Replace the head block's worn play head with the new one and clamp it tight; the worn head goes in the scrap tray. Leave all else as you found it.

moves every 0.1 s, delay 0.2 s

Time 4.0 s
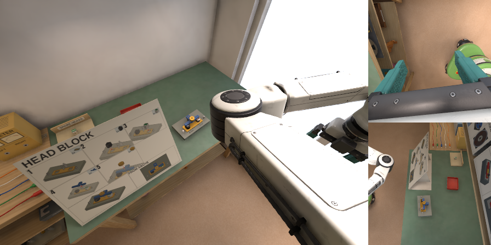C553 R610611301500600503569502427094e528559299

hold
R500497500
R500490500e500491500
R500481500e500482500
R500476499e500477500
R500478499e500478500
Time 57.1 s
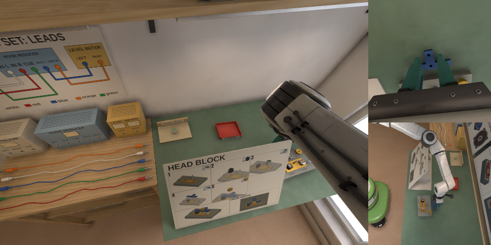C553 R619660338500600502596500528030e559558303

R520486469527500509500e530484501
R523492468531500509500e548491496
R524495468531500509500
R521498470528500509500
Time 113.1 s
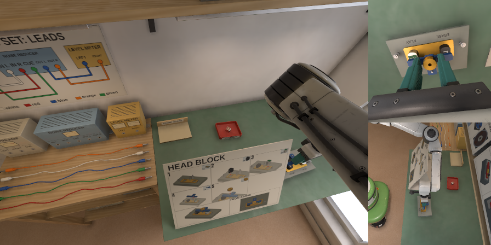C553 R627655312499600500408499462033e559550306

R500499500500447500500e500500500
R500500500500447500500
R500500500500454500500
R500500500500474500500
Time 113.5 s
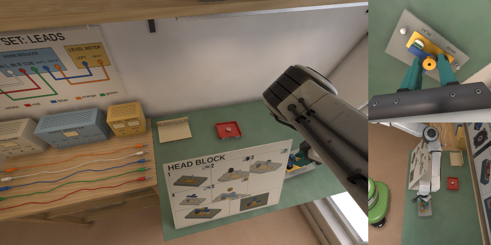C553 R627655312500600500453500411033e558551306

hold
hold
R500499499
R500499499500500500486
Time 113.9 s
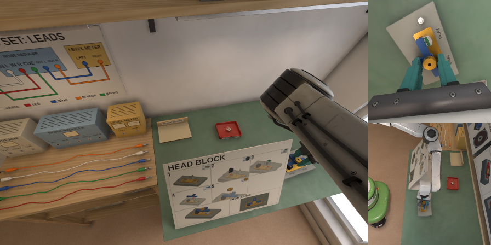C553 R627655313500600500504500400033e557552305

hold
hold
hold
R500500500
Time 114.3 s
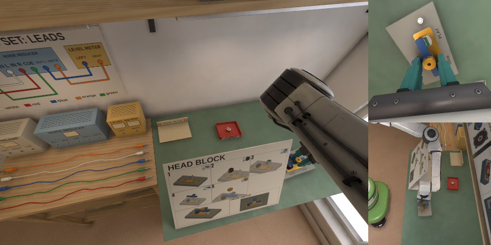C553 R627655312500600500504500400033e557552305

hold
R500500499500509500500e502497501
R500500499500529500493
R500500499500546500500e503496501
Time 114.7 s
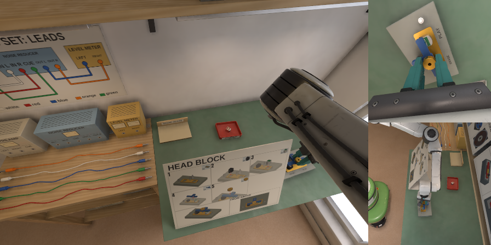C553 R627655313500600500503500400025e557552305

R500500499500553500500
R500500499500554500500e504496501
R500500499500554500500
R500500500500554500500
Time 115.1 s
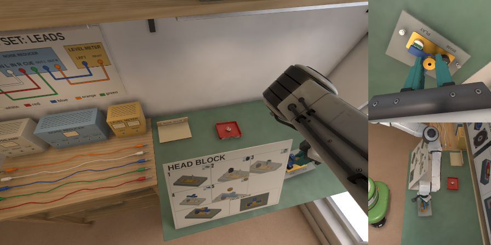C553 R627655313500600500449500414025e558551306

R500500500499553500500e501499500
R500500500499554500500
R500500500500554500500e503497501
R500500500500554500500
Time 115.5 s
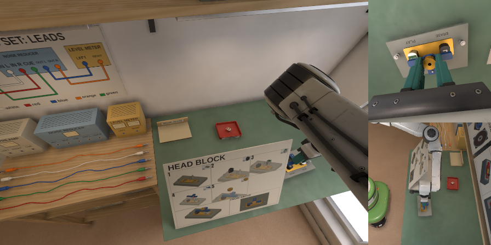C553 R627655313500600500401500485025e558550306

R501500500500554500500e504496501
R501500500500554500500
R501500500500554500500
R501500500500554500500e502499500
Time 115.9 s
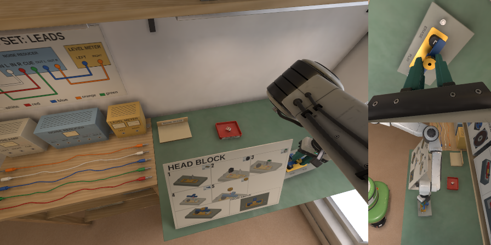C553 R627655313500600500420500560025e559549306

R501500500500554500500
R501500499500553500500e502498500
R501500499499553500500
R501500499499554500500e501499500
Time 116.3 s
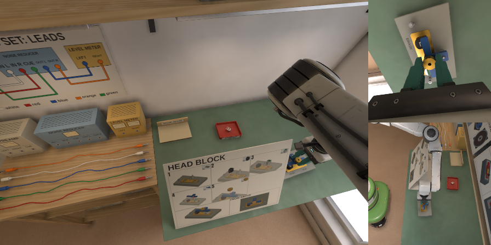C553 R626655313499600500477500597025e560548306

R501500499499554500500
R501500499499554500500e502499500
R501500499499554500500
R501500499499554500500e500498500
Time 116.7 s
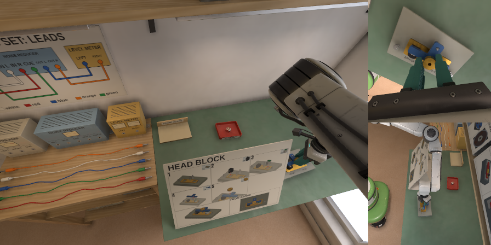C553 R626655313499600500561500579025e560548306

R501500499499554500500
R501500499499554500500e501500500
R501500499499554500500e500498500
R501500499499554500500
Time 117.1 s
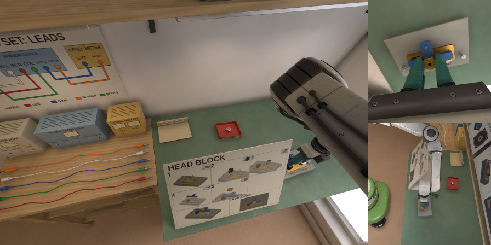C553 R626655313499600500599501512025e561548306

R500500499499554500500e500500500
R500500499499554500500
R500500499500554500500e500499500
R500500499500546500500
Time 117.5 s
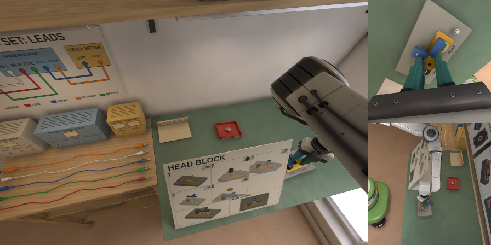C553 R627655313499600500578501437025e561547306

R500500499499525500500
R500500499499508500500
hold
hold
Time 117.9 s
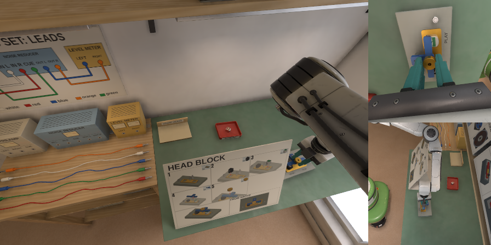C553 R627655313499600500537501407025e561548306

R500500499500499500510
R500500499500499500508
hold
hold
hold
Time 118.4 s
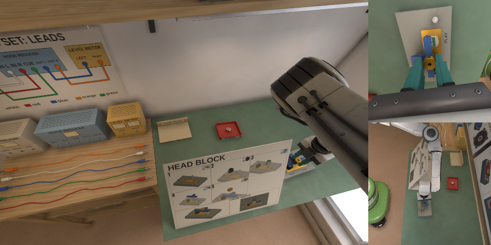C553 R627655313499600500537501407025e561548306

hold
R500499500500492500500e502496501
R500499500500472500500
R500499500500455500500e499500500
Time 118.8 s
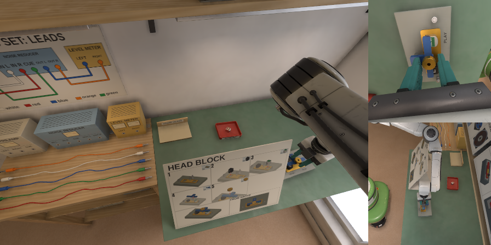C553 R627655312499600500537501407033e561548306

R500500500500447500500
R500500500501446500500e500500500
R500500500501447500500
R500499500500447500500e499500500
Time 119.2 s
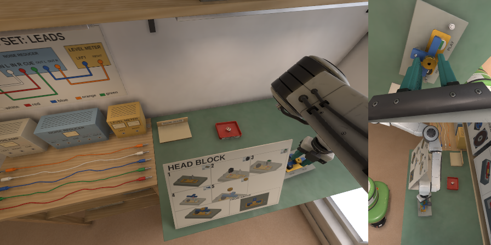C553 R627655312499600500581500441033e561547306

R500500500500446500500
R500500500501446500500e501499500
R500500500501447500500
R500499500500447500500e499500500
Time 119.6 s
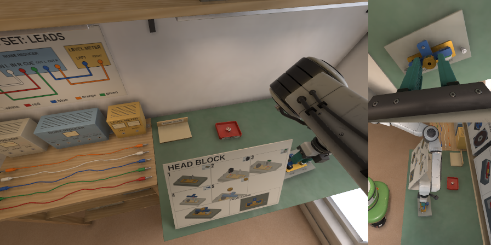C553 R627655312499600500599501516033e560548306

R500500500500446500500
R500499500500446500500e499501500
R500500499500446500500e500500500
R500500500500447500500
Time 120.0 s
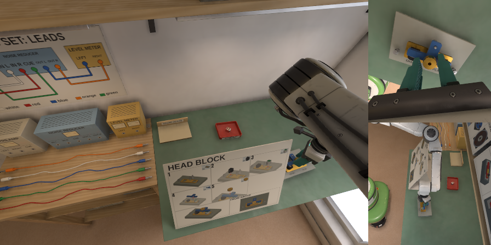C553 R627655313500600500558500581033e560548306

R500500500500447500500e500500500
R500499500500446500500
R500499500500446500500e500500500
R500500500500446500500
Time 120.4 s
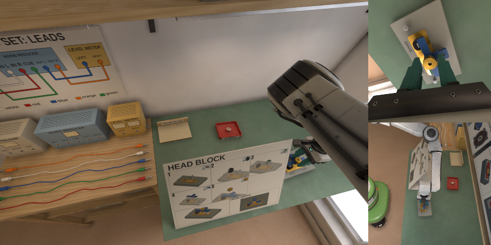C553 R627655312500600500494500600033e560549306

R500500500500447501500e501500500
R500500499500447501500
R500499500501446500500
R500499500501446500500e499501500
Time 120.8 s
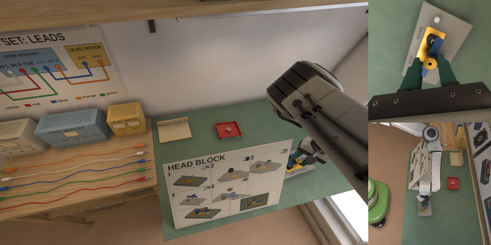C553 R627655313500600500418500558033e560549306

R500500500500447500500
R500500500500447500500e498503499
R499500499500446500500e497502499
R500499499500446500500
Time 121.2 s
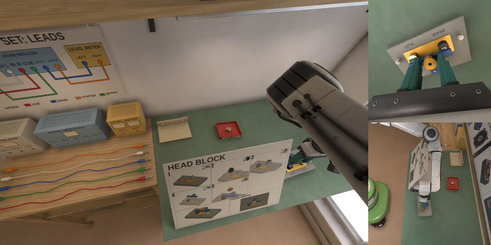C553 R627655313499600500400499493033e559549306

R500500500501446500500e499501500
R500500500501447500500
R501499500500447500500e500500500
R500499500500454500500
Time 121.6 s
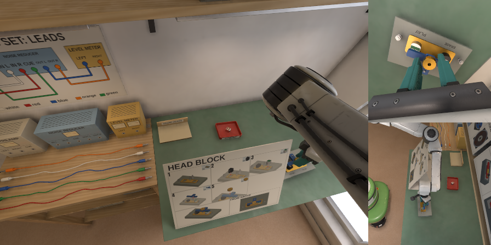C553 R626655312499600500443500418033e558551306

R500500500500475500500
R500500499500492500500
hold
hold
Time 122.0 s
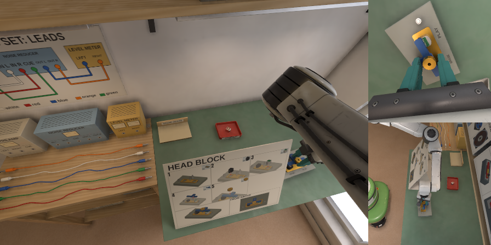C553 R627655312499600500500500400033e558552305

R500500500500501500477
hold
hold
hold
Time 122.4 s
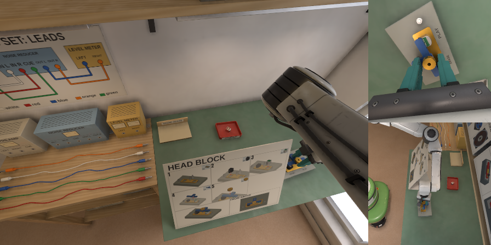C553 R627655312499600500501500400033e558552305

hold
hold
R500499499500508500500
R500500499500528500500
